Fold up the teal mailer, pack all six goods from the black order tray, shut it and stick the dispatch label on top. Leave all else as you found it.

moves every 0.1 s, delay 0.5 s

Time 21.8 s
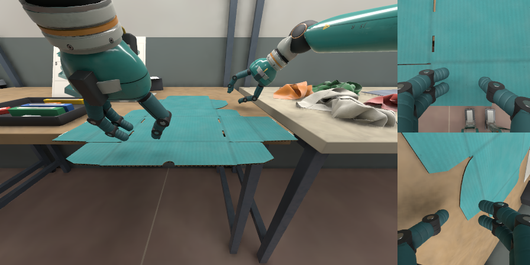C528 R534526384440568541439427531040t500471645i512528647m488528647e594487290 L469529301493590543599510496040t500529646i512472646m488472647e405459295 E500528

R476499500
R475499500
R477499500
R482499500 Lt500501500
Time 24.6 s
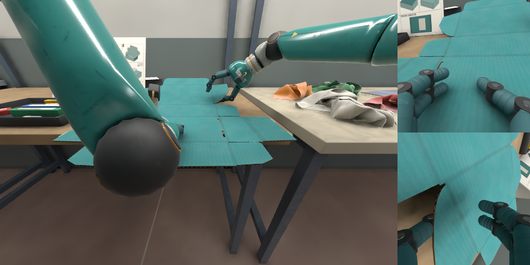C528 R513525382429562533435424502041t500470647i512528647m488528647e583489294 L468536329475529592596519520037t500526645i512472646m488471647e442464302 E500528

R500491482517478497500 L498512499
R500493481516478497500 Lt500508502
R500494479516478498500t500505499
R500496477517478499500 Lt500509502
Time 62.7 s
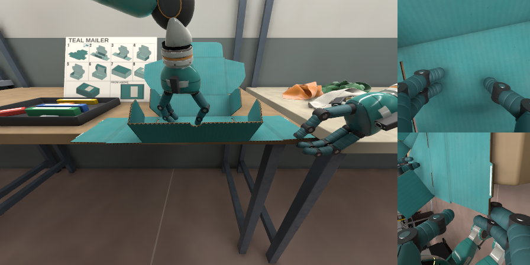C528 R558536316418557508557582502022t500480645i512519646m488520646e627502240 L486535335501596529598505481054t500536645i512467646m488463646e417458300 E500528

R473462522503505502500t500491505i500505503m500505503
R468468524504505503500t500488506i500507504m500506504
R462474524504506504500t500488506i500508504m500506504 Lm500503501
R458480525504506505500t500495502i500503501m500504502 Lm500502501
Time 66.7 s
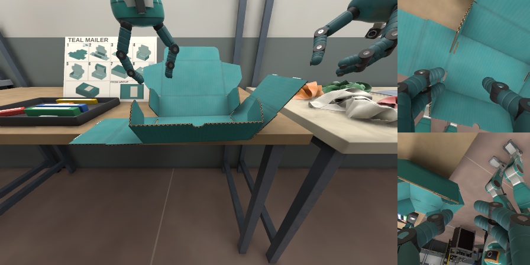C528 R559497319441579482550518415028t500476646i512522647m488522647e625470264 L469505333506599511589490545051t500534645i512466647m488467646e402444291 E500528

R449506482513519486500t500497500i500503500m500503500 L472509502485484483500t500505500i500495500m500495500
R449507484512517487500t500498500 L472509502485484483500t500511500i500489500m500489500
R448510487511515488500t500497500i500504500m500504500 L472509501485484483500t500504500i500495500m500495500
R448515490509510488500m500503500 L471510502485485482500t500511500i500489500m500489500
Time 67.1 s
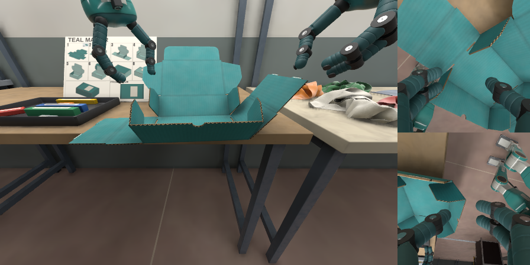C528 R541498310456590499523510403035t500473646i512525647m488525647e624465267 L457504332526597496564486576062t500540645i512461647m488461646e389446283 E500528

R449520493507505489500t500496500i500504500m500504500 L469513504485486483500t500504500i500496500m500495500
R451522496505502490500e426499529 L467518509485491485500t500512500i500488500m500488500
R456521497504501491500t500497500i500503500m500503500e434489519 L467521512487495486500t500503500i500496500m500497500
R466517498503501493500e450491511 L474520513490499490500t500510500i500489500m500490500
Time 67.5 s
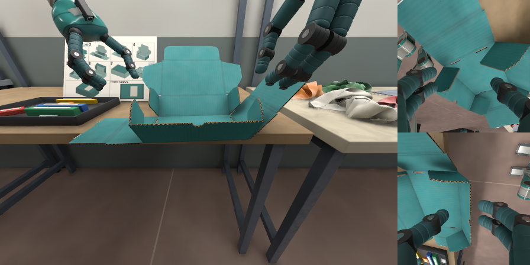C528 R522501304475594522503523403040t500471646i512528647m488528647e612464281 L447507333549586486542491590077t500548646i512454647m488454647e382451278 E500528

R476513498502500495500e465499506 L481516510493500494500t500515500i500485500m500486500
R489506499 L492507505497500497500t500513500m500487500
Lt500508500i500491499m500490499
R500499500 L500500500t500504499i500497499
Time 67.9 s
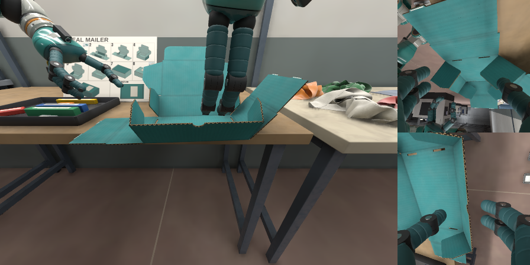C528 R500510301493594532501532405047t500467646i512531647m488532647e579465299 L434512336571567479525503597095t500557646i512444647m488444647e378461275 E500528

Lt500503500
L500501500
Lt500501500m500499500
hold
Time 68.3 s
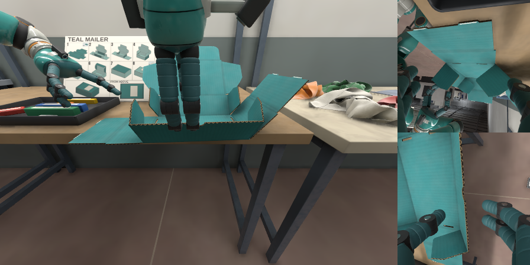C528 R492514300499594535503535406050t500466646i512533647m488533647e563463302 L427517339577558475525509596125t500571646i512428647m488430647e384469281 E500528

R500500499 L501499499
R500499499
hold
hold
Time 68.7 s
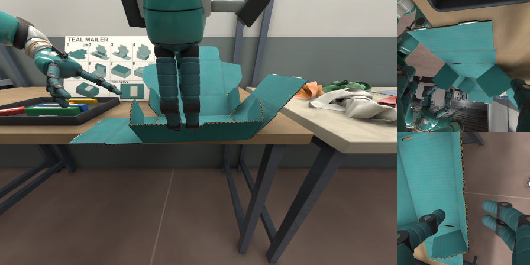C528 R492514300499594534503534406050t500466646i512533647m488533647e563463302 L427517339577559475525509596126t500574646i512427646m488427646e384469281 E500528

hold
Lt500503499i500497499m500497499
Lt500511494i500488495m500489495
Lt500520486i500478488m500479488
Lt500524482i500475484m500475484
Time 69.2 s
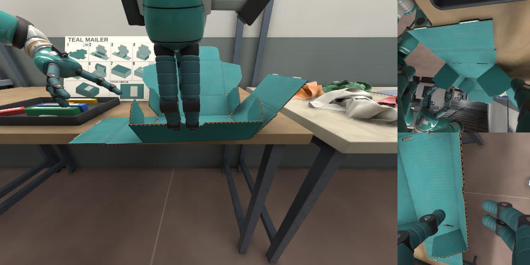C528 R492514300499594534503534406050t500466646i512533647m488533647e563463302 L427517339577559475525509596126t500574645i512427646m488427646e384469281 E500528

Lt500519485i500480486m500480486
hold
Lt500504496i500495496
hold
Rt500502500i500498500m500498500
R500508504
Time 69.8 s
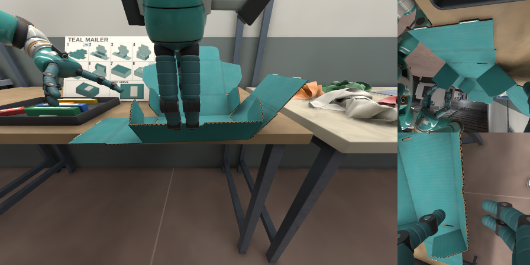C528 R492514300499594534503534406050t500466646i512533647m488533647e563463302 L427517339577559475525509596126t500591634i512409637m488409637e384469281 E500528

R501519509500498500500t500507499i500495499m500495499
R502523511t500505500i500495500m500495500
R502523511500498500500t500505500i500495500m500495500
R501515508500498500500t500504500i500495500m500495500
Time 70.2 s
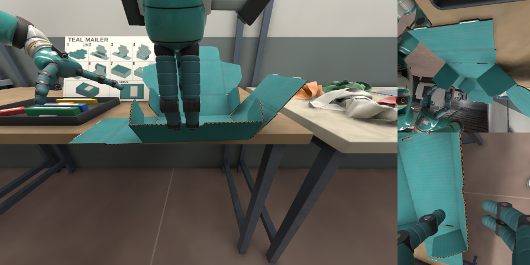C528 R492514300499594534503534406049t500466646i512533647m488533647e563463302 L427517339577559475525509596126t500602626i512398629m488399629e384469281 E500528

R500506503t500505500i500495500m500495500
R500501500t500505500i500495500m500495500
Rt500505500i500495500m500495500
R500500500t500505500i500495500m500495500
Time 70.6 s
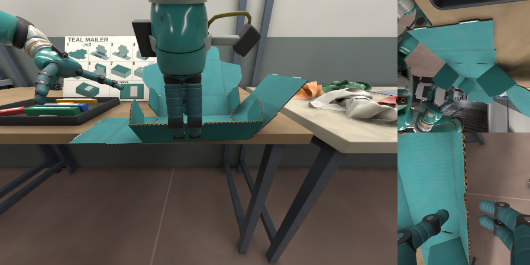C528 R492523305498594534505534406039t500472645i512528647m488528647e565468302 L427517339577559475525509596126t500601626i512398629m488399629e384469281 E500528

Rt500505500i500495500m500495500
Rt500505500i500495500m500495500
Rt500505500i500495500m500495500
Rt500505500i500495500m500495500
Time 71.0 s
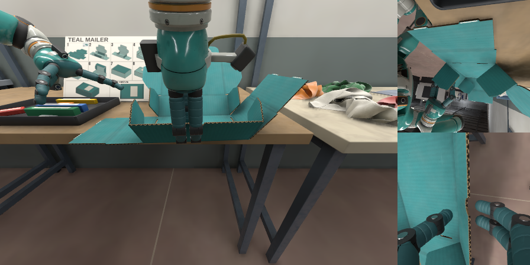C528 R492524305498594534506534406027t500478645i512522647m488522647e566469302 L427517339577559475525509596126t500601626i512398629m488399629e384469281 E500528

Rt500505500i500495500m500495500
Rt500505500i500495500m500495500
Rt500505500i500495500m500495500
Rt500505500i500495500m500495500
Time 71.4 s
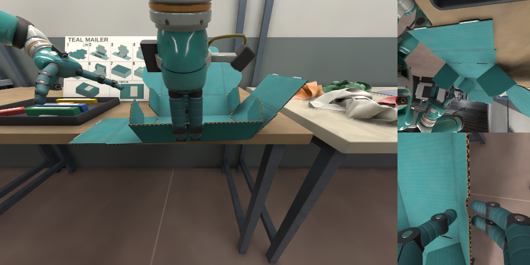C528 R492524305498594534506534406016t500483645i512517647m488517647e566469302 L427517339577559475525509596126t500601626i512398629m488399629e384469281 E500528

Rt500505500i500494500m500495500
Rt500504500i500494500m500495500
Rt500503498i500497498m500497498
Rt500509495i500493496m500493496
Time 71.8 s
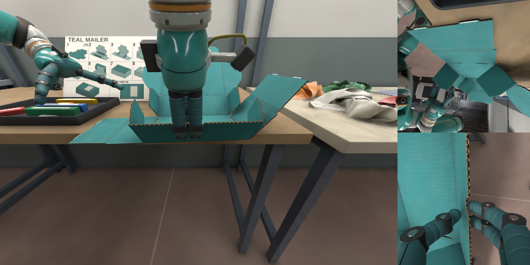C528 R492524305498594534506534406006t500489645i512512647m488512647e566469302 L427517339577559475525509596126t500601626i512398629m488399629e384469281 E500528

Rt500515491i500489493m500489494
R500500503497500500500t500516492i500488495m500489495
R500499506493500500500i500488495
R500498510490500499500t500514493m500489495
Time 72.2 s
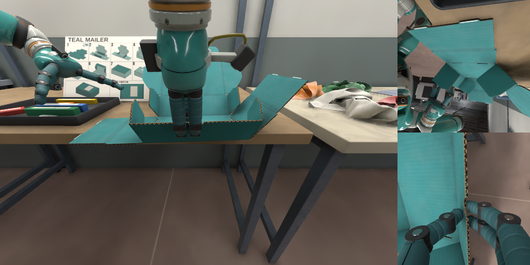C528 R492524305498594534506534406000t500491646i512508647m488508647e566469302 L427517339577559475525509596126t500601626i512398629m488399629e384469281 E500528

R499497513487500499500
R499497514486500499500
R500497514487500499500
R499497511489500499500
R499498508491500500500
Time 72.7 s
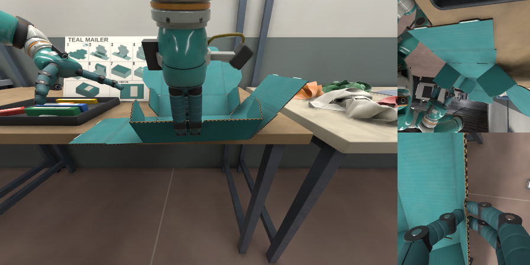C528 R492524307498596528506528404000t500493645i512508646m488508646e567469302 L427517339577559475525509596126t500601626i512398629m488399629e384469281 E500528

R500499505495500500500
hold
hold
R504501497500502500500
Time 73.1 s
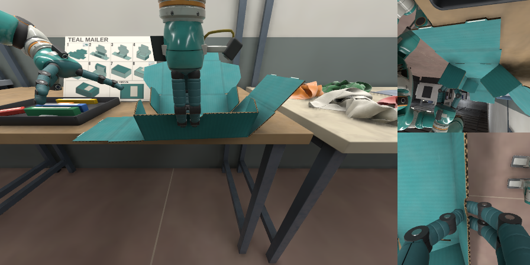C528 R492523312499600508506508401000t500493645i512508646m488508646e566469302 L427517339577559475525509596126t500601626i512398629m488399629e384469281 E500528

R509501494500503500500
R511500494500503500500
R510500495500503500500
R506500497
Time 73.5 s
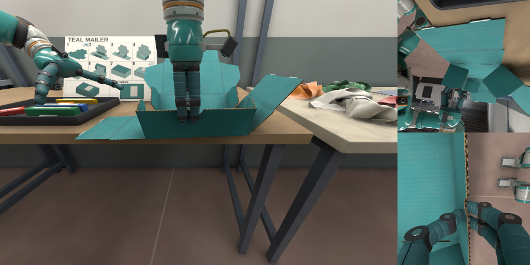C528 R492522314500600501506501400000t500493645i512508646m488508646e565469302 L427517339577559475525509596126t500601626i512398629m488399629e384469281 E500528

hold
hold
hold
L511505503t500499501i500501501m500501501
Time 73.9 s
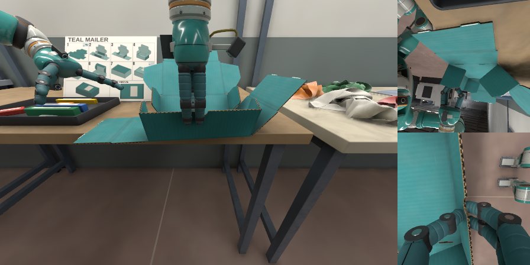C528 R495522312500600502503502400000t500493645i512507646m488508646e569469302 L427517339577559475525509596126t500601626i512398629m488399629e384469281 E500528

L523511506501499500500t500495504i500504503m500504503
L532515508501498500500t500499501i500501501m500501501
L535516509501497500500t500494505i500505504m500505504
L536516509t500499501i500500499m500501500
L536517507501498499500t500494504i500504503m500504503
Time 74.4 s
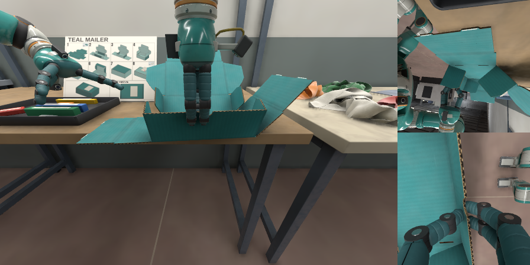C528 R496522311500600502502502400000t500493645i512507646m488508646e570469301 L427517339577559475525509596126t500601626i512398629m488399629e384469281 E500528

L537517504t500500501i500499499m500499499
L538516500501500500500t500502499i500501500e512506507
L534512494503501500500i500500499e505502503
L530507488505502499500
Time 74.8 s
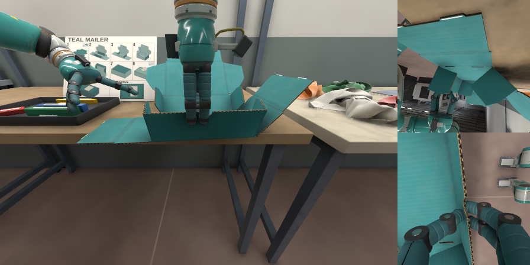C528 R496522311500600502502502400000t500493645i512507646m488508646e570469301 L442524343578559477523508597126t500598629i512401631m488402632e389473285 E500528

L519502476506501498500
R500500499 L510496467507499498500i500498499
L510496467507493499500
L515498473504487499500
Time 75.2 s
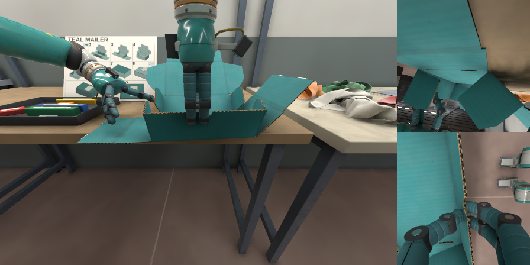C528 R496522311500600502502502400000t500493645i512507646m488508646e570469301 L458531344578559479522506597126t500597630i512402632m488403632e393476287 E500528

L516499483501486499500
L513499492500488499500t500499500m500499499
L507499497500493499500t500496503i500503502m500502501
L502498500499498500500t500492506i500506504m500505504
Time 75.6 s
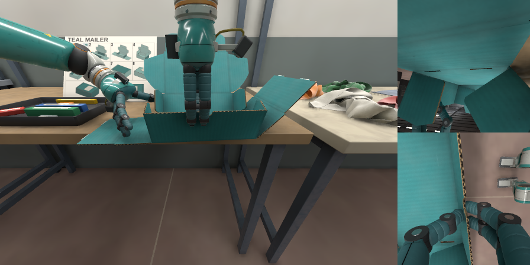C528 R496522311500600501502501400000t500493645i512507646m488508646e570469301 L465532334579559483522498597126t500599628i512403632m488402632e386475282 E500528

L500497501498500500500t500488508i500509506m500508506
L500497501498500500500t500490507
L500498501498499500500t500491506i500505504m500506504
L500498501t500495503i500502501m500502501
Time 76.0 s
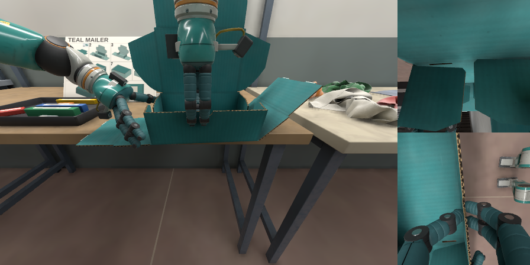C528 R496522311500600501502501400000t500493645i512507646m488508646e570469301 L471531327581559501502494600126t500600627i512402631m488402632e378471274 E500528

L500498500499500500500t500501501i500498498m500499498
L500498500499500500500t500502500m500498497
Lt500502500m500498497
hold
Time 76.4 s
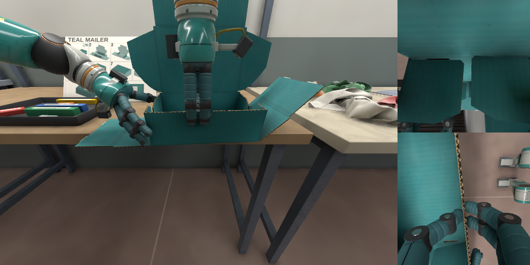C528 R496522311500600501502501400000t500493645i512507646m488508646e570469301 L471530328581559503499496600126t500593632i512409636m488408636e378470274 E500528

Lm500499499
hold
Lt500498502m500499500
Rt500517491i500486493m500485493
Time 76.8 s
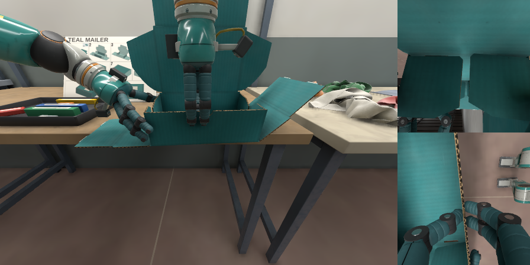C528 R496522311500600501502501400000t500493645i512507646m488508646e570469301 L471529328581559503498498600126t500594633i512409636m488409635e378470274 E500528

Rt500525485i500479489m500478489 L501500500500499500500t500497502
Rt500520489i500484492m500483492 L503500500500497500500
Rt500507497i500494498m500494498 L503500500500497500500
R500498501t500499500i500501500m500501500 L502499499500498500500
R500487501t500497500i500502500m500503500 Lt500498501
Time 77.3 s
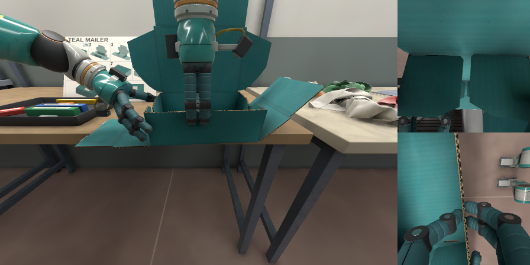C528 R496522311500600501502501400000t500493645i512507646m488508646e570469301 L471529328581559503498499600126t500595633i512408635m488408634e378470274 E500528

R500475501t500496500i500503500m500503500 L501500500m500501500
R503467501t500496500i500504500m500504500 Lt500498501
R508466501500500502500t500496500i500504500
R523472501499499506500t500488500i500512500m500511500 Lm500501501
